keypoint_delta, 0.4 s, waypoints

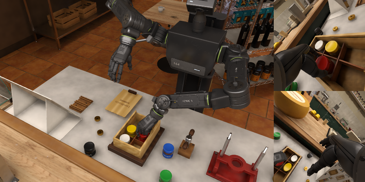R -48 525 738, 0 100 0, -50 0 -86, 81, tips 13 -10 103, 18 89 104, 3 90 105, -11 90 102, -24 88 86. L 38 857 713, -2 100 1, 88 2 48, 31, tips 12 -9 105, 12 -67 106, 5 -38 53, -9 -35 47, -18 -35 43. Base. Camera 1712, 0 64 77, 100 -1 0

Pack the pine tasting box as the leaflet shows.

R500500500500500500500501500 L500510501486500491512500506t501487499i501513499m500501501r500500500l500501501 B500500500
